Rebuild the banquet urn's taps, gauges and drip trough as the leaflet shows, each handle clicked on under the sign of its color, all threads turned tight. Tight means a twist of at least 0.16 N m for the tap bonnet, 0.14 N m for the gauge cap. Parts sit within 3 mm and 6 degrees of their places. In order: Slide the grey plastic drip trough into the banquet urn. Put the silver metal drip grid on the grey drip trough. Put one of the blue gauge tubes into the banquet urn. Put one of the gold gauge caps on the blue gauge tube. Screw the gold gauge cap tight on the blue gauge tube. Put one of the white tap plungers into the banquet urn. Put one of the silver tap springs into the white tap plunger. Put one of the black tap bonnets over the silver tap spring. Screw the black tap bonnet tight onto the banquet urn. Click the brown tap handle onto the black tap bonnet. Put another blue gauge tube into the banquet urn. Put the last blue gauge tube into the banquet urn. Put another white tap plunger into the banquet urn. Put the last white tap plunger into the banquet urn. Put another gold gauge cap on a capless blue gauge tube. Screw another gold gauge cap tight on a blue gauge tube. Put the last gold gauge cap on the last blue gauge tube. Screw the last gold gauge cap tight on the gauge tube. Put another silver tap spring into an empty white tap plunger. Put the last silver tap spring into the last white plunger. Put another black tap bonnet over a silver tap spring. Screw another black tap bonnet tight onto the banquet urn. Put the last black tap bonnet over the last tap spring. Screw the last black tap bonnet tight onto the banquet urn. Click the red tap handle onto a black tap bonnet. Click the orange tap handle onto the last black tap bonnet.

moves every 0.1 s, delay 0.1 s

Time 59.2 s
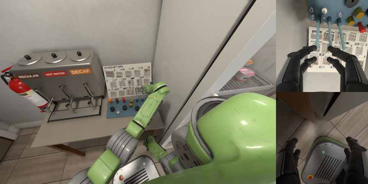C551 R529769297514599504579491440126t518426647i518574647m482574647r482426647e539644255 L517640375483571569403500477027t518522646i518478646m482478646r482522646e483604268 E474550

L505503502
hold
hold
hold
hold
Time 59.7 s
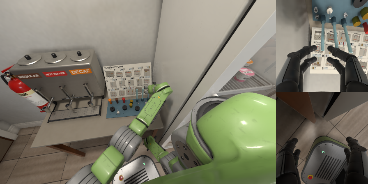C551 R529769297514599504580491440126t518426647i518574647m482574647r482426647e539644255 L520642376483570569403500476027t518522646i518478646m482478646r482522646e486602270 E474550

hold
L498499498
L497500498
hold
hold
hold
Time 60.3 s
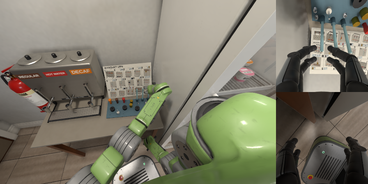C551 R529769297514599504579491440126t518426647i518574647m482574647r482426647e539644255 L520642376483570569403500477027t518522646i518478646m482478646r482522646e485603270 E474550

L500505499t500498500i500502500m500502500r500498500
L500512500500499500500i500505499m500505499r500495499
L500518500t500499500i500501500m500501500r500499500
L500517500t500498500i500504499m500504499r500496499
L500514499t500493498i500510497m500510497r500490497
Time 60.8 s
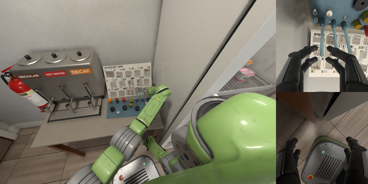C551 R529769297514599504579491440126t518426647i518574647m482574647r482426647e539644255 L520649377483570569403500476023t518520646i518481646m482481646r482519646e486604270 E474550

L500509498t500499500i500502500m500502500r500498500
L499504498t500502501i500496501m500497501r500503501
Li500493502m500494502r500506502
hold
Lt500498501i500502501m500501501r500499501
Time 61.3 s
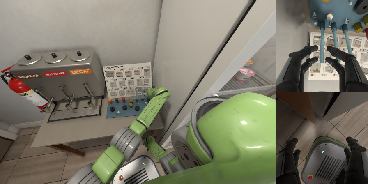C551 R529769297514599504579491440126t518426647i518574647m482574647r482426647e539644255 L520651377483570569403500476022t518519646i518481646m482481646r482519646e486605270 E474550

Lt500495500i500504500m500504500r500496500
Lt500495500m500505500
Lt500494500i500505500m500505500r500495500
Lt500495500i500505500m500505500r500495500
Lt500495500m500505500
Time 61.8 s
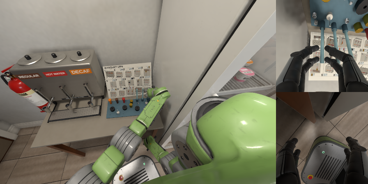C551 R529769297514599504579491440126t518426647i518574647m482574647r482426647e539644255 L520651377483570569403500476012t518513647i518485646m482486647r482515646e486605270 E474550

Lt500494500i500505500m500505500r500495500
Lt500495500i500505500m500500499r500499500
Lt500495500i500505500m500500499r500500499
Li500505500r500500499
L500498499t500498499i500502499m500504499r500496499
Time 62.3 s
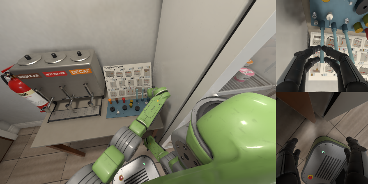C551 R529769297514599504579491440126t518426647i518574647m482574647r482426647e539644255 L520651377483570569403500476000t518506647i518492647m482487647r482513647e486605270 E474550

L500491499t500494497i500508496m500510497r500489497
L500483499t500497498i500504497m500506498r500493498
L500475499i500504498
L499472498
L500474498
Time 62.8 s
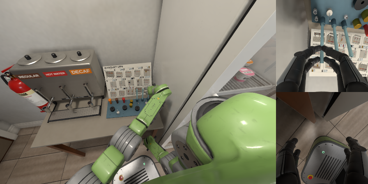C551 R529769297514599504579491440126t518426647i518574647m482574647r482426647e539644255 L520644377483570569403500476000t518505646i518492646m482488647r482512647e486603270 E474550

L500482499
L500490499
hold
hold
L499499499
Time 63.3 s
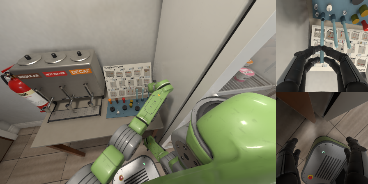C551 R529769297514599504579491440126t518426647i518574647m482574647r482426647e539644255 L520637377483570569403500476000t518505646i518492646m482488647r482512647e486600271 E474550

hold
hold
hold
hold
L494494492
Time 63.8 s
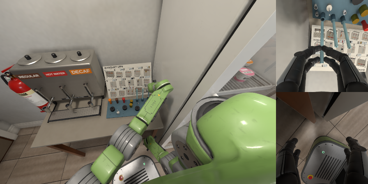C551 R529769297514599504579491440126t518426647i518574647m482574647r482426647e539644255 L520637377483570569403500476000t518505646i518492646m482488647r482512647e486600271 E474550

L488488486
L479484480500501499500
L472481477
L463480475
L455480477
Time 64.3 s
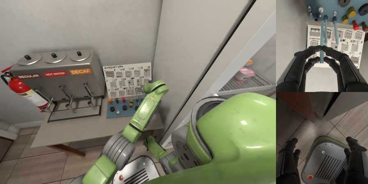C551 R529769297514599504580491440126t518426647i518574647m482574647r482426647e539644255 L511631368484570569403501477000t518505646i518492646m482488647r482512647e480605264 E474550

L450482481500500501500
L447484485i500503499
L446485488500501500500
L445485491
L444485492500500501500
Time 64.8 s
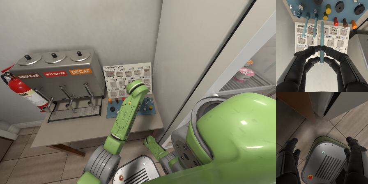C551 R529769297514599504579491440126t518426647i518574647m482574647r482426647e539644255 L485622360486570570402502478000t518505646i518492646m482488647r482512647e466611254 E474550

L445485492
L445486492500500501500
L446486493
L446485493
L446484493500500500500
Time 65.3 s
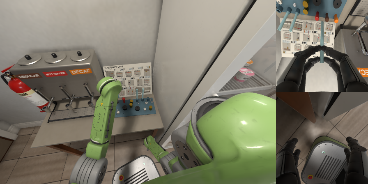C551 R529769298514599504579491440126t518426647i518574647m482574647r482426647e539644255 L456615357486570570402501479000t518505646i518492646m482488647r482512647e455612249 E474550

L446485493
L445485494500501501500
L446485494
L446484494
L447484494501500500500
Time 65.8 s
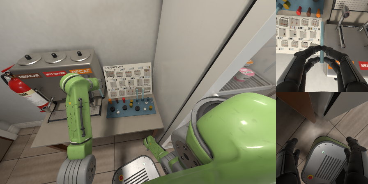C551 R529769298514599504579491440126t518426647i518574647m482574647r482426647e539644255 L428608354486570570402500481000t518505646i518492646m482488647r482512647e445610248 E474550

L446484494
L446485494
L446483495
L446484494500501501500
L447484494
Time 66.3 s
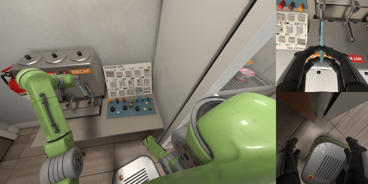C551 R529769298514599504579491440126t518426647i518574647m482574647r482426647e540644255 L400599351487570571402501481000t518505646i518492646m482488647r482512647e434605251 E474550

L447484495
L446484495501500500500
L446484496
L447484497
L446484498501500501500
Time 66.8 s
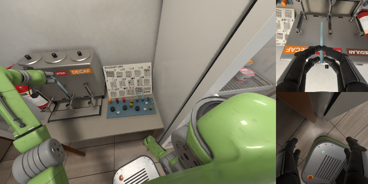C551 R529769297514599504579491440126t518426647i518574647m482574647r482426647e540644255 L372592349488570571401501483000t518505646i518492646m482488647r482512647e419596255 E474550

L446485499501501501500
L446485501
L447486502501500501500
L449489502
L451491502501500501500
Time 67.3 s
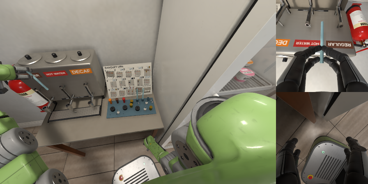C551 R529769297515599504579491440126t518426647i518574647m482574647r482426647e540644255 L343585349490569571401501485000t518505646i518492646m482488647r482512647e402582260 E474550

L458494502
Re500499501 L466497501e478488505
L477499501501499501500
L486500501
L495500501
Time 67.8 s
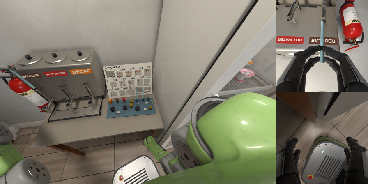C551 R530769297515599504579491440126t518426647i518574647m482574647r482426647e540644255 L325583350490569572401501485000t518505646i518492646m482488647r482512647e388571262 E474550

L500499500
hold
hold
hold
hold
L503499501
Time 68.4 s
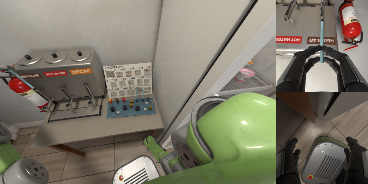C551 R529769297515599504579491440126t518426647i518574647m482574647r482426647e540643255 L323583350489568572401500485000t518505646i518492646m482488647r482512647e387571262 E474550

L504499501
hold
hold
hold
hold
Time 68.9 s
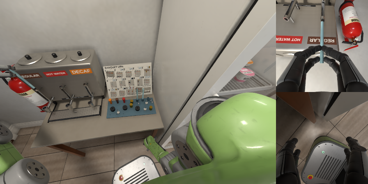C551 R529769297515599504579491440126t518426647i518574647m482574647r482426647e540643255 L324583350489568572401500485000t518505646i518492646m482488647r482512647e388571262 E474550

L501502499
L500506500
L500508500
L501506500
L502505499
L502504499
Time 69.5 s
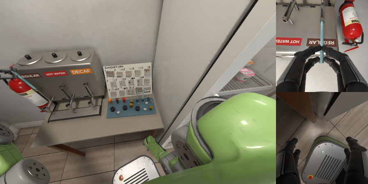C551 R529769297515599504579491440126t518426647i518574647m482574647r482426647e540643255 L324586351489568572401500485000t518505646i518492646m482488647r482512647e388573262 E474550

hold
hold
Lt500498499
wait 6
L502507498501500500500
L502516498
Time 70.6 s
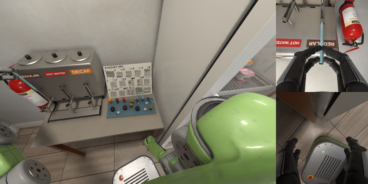C551 R529769297515599504579491440126t518426647i518574647m482574647r482426647e540643255 L324588351489568572401500485000t518505646i518492646m482488647r482512647e388574262 E474550

L502525498501500500500
L501528499502500501500
L502533499502500501500
L502532499502500500500
L502531499i500504498
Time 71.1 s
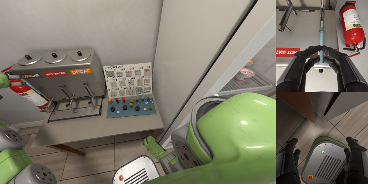C551 R529769297515599504579491440126t518426647i518574647m482574647r482426647e540643255 L324601350489567574401500485000t518505646i518492646m482488647r482512647e390584260 E474550

L502531499501500500500
L501528499
L501524498r500494498
L501516498
L501511498
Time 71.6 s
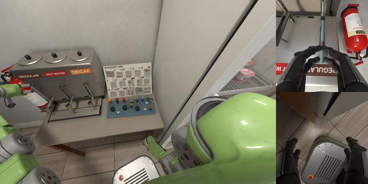C551 R529769297515599504579491440126t518426647i518574647m482574647r482426647e540643255 L324616350489565575401501485000t518505646i518492646m482488647r482512647e391593259 E474550

L501508498
L501508498
L501508498
L501508498
L501505498i500503499
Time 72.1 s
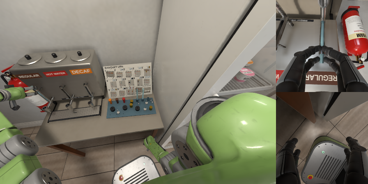C551 R529769297515599504579491440126t518426647i518574647m482574647r482426647e540643255 L324621350489566575401500485000t518505646i518492646m482487647r482512647e392596258 E474550

hold
hold
hold
hold
Lt500502499i500499499m500503498r500498498
Lt500510500i500492500m500497499r500504499
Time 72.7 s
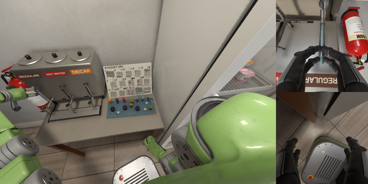C551 R529769297515599504579491440126t518426647i518574647m482574647r482426647e540643255 L324623350489565575401500485000t518505646i518492646m482488647r482511647e392597258 E474550

Lt500514500i500488501m500493500r500508500
Lm500493501r500509501
Lr500506501
hold
Li500499500m500499500
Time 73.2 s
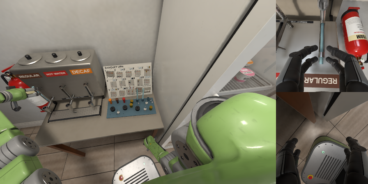C551 R529769297515599504579491440126t518426647i518574647m482574647r482426647e540643255 L324623350489566575401501485023t518520646i518481647m482480647r482520647e392597258 E474550

L501497499
L502490496
L504483492t500503501i500497500m500497500r500503500
L515480490500498501500
L527482489500496501500t500503500
L542490492498494499500
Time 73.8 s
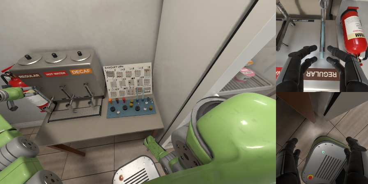C551 R530769297515599504579491440126t518426647i518574647m482574647r482426647e540643255 L326618348488565575401500484027t518522647i518478647m482478647r482522647e394597257 E474550

L552497496495492498500
L557502500494492497500
L557504502493493496500
L557506502493494496500
L556507503492494496500
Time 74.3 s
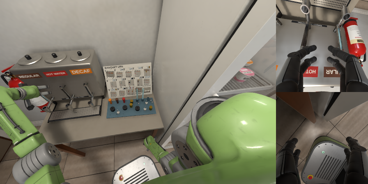C551 R529769297514599504579491440126t518426647i518574647m482574647r482426647e540644255 L353617346480572566405501469030t518523646i518477647m482477647r482523647e415607254 E474550

L557508503492494496500
L557507504493494496500
L557508504493494496500
L556508504493493496500
L556508504493493496500
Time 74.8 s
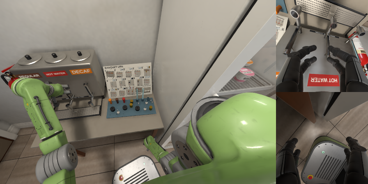C551 R529769297515599504579491440126t518426647i518574647m482574647r482426647e540644255 L379620348478580556409503459030t518523646i518477647m482477647r482523647e427609255 E474550

L556508504493493496500
L556508503493493497500
L555508503494493497500
L555508504494493497500
L555508504494493497500
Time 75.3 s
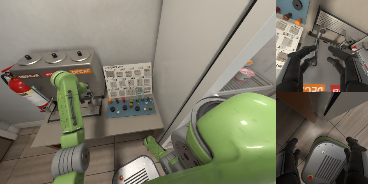C551 R529769297515599504579491440126t518426647i518574647m482574647r482426647e539644255 L408625350476587543415502447030t518523646i518477647m482477647r482523647e439607256 E474550

L553507503494493497500
L549507503494494497500
L542506502495495497500
L534504502497496498500
L524502501498498498500
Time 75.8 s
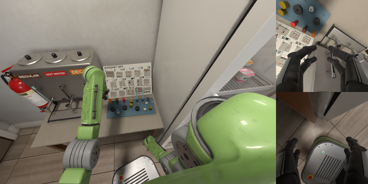C551 R529769297514599504579491440126t518426647i518574647m482574647r482426647e539644255 L434629352475592531422500437030t518523646i518477647m482477647r482523647e449602261 E474550

L515502499
L507501499
hold
hold
hold
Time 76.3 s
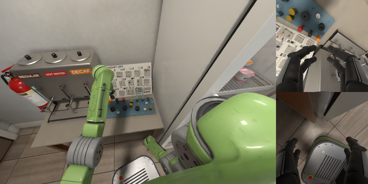C551 R529769297514599504579491440126t518426647i518574647m482574647r482426647e539644255 L442630352476593529423500436030t518523646i518477647m482477647r482523647e451601263 E474550

hold
hold
L498500498
hold
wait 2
B501502496
